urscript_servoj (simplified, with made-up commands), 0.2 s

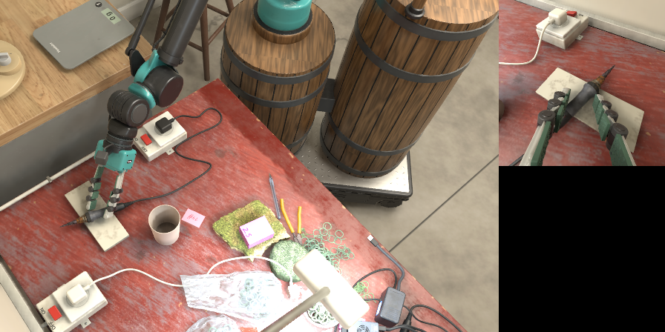R joints -58 44 138 16 45 168, 622 710 41, 21 70 -68, 91 -40 -14, 40. Camera 301 1232 1222, -2 -50 -87, -99 -9 8
servoj([-1.0096, 0.7663, 2.4100, 0.2823, 0.7885, 2.9372])
rq_move(166)

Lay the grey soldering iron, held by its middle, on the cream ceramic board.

servoj([-1.0026, 0.7153, 2.3800, 0.2888, 0.7917, 2.9281])
rq_move(100)
